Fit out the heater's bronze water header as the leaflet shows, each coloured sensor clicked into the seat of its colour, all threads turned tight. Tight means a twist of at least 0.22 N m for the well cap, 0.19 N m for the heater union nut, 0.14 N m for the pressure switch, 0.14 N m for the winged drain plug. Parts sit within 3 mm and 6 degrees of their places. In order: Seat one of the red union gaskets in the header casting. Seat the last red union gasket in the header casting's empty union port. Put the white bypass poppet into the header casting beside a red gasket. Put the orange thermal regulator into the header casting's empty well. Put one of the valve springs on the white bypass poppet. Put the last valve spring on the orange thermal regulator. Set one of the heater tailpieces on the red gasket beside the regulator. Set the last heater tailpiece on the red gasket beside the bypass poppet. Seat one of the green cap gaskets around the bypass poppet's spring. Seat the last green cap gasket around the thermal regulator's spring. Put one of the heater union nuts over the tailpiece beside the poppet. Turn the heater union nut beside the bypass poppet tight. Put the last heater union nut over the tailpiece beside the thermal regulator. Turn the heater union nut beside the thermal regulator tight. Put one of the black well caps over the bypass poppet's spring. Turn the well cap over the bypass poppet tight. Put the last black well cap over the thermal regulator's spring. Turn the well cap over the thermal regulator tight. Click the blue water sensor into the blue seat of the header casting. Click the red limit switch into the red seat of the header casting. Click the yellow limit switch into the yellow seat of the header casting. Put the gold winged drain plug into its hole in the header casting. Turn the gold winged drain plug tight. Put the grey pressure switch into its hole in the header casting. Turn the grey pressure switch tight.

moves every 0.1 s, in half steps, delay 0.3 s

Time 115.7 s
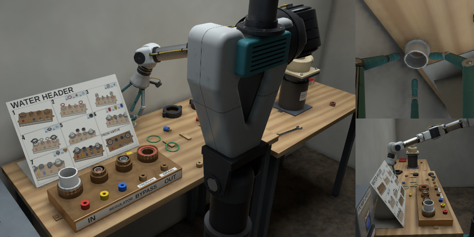C528 R448681603464593502470491405071t500458699i536521699m463521700e546587549

R503508497
R505520496
R505534494
R503540495501500498500
R502538493
R501530496
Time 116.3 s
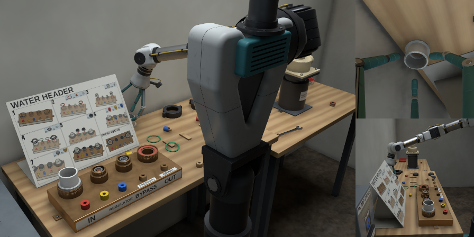C528 R448683603464593502470491405071t500458699i536521699m463521700e546588548

hold
R501506496
hold
hold
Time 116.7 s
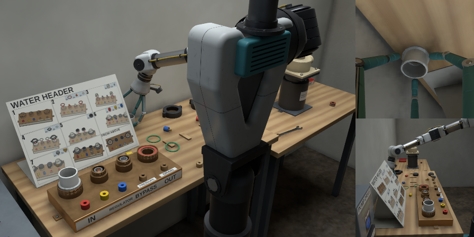C528 R448689603465593503470492405071t500458699i536521699m463521700e543591546

hold
hold
Rt500505500i496498500m505497500
hold
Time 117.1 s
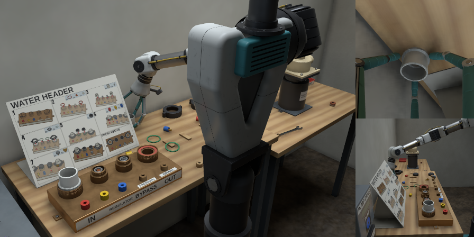C528 R448690603465593503470492405071t500458699i536521699m463521700e543591546

Rt500505500i496498500
Rt500505500i496498500m505497500
Rt500505500i496498500
Rt500505500i496498500m505497500
Rt500502500m504498499
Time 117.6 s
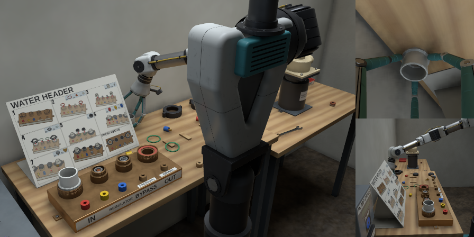C528 R448690603465593503470492405061t500463699i532519699m468518700e543591546

Rt500508498i489493498m512493497
Rt500515496i481488495m520489494
Rt500517496i477486494m522488494
R501486496i480488494
R501464496m520487494e512480511
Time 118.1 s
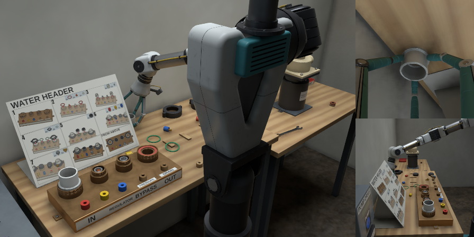C528 R449690603465593503470492405055t500467699i531518699m471517699e543591546

R501430498500498500500
R503394495500492500500
R525382480499482498500
R558388454501470498500
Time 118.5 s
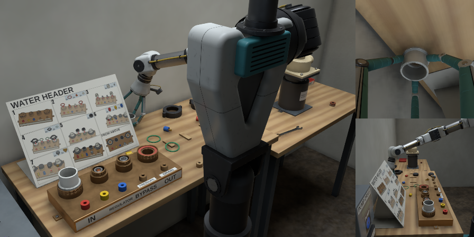C528 R449687603465594503470492405052t500468699i529517699m472517699e545588548

R594414429501462496500e631456529
R619444409499458496500e647464520
R628472394499456496500e646474508
R624492383498456499500e639482497
